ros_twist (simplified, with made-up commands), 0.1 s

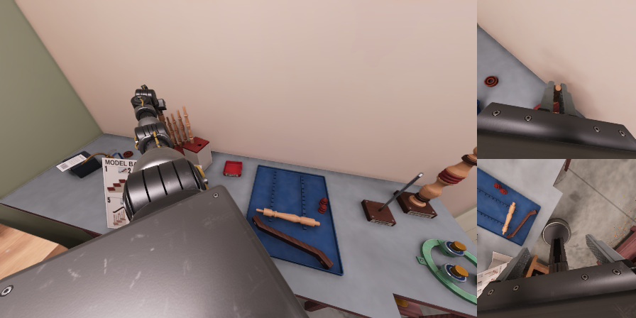R 444 -107 565, 0 0 -100, 0 -100 0, 110. L 128 1079 332, 18 72 -67, 97 -24 0, 11. Base. Head 60 42. Camera 92 73 759, 37 64 -67, 87 -50 0

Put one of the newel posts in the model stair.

right_twist: {linear: {x: 0.000, y: 0.000, z: 0.000}, angular: {x: 0.00, y: 0.00, z: 0.00}}
right_gripper: {position: 0.110}
left_twist: {linear: {x: 0.000, y: -0.004, z: -0.027}, angular: {x: 0.00, y: 0.00, z: 0.00}}
left_gripper: {position: 0.000}
cmd_vel: {linear: {x: 0.000, y: 0.000}, angular: {z: 0.00}}
head: {pan: 0.00, tilt: 0.00}
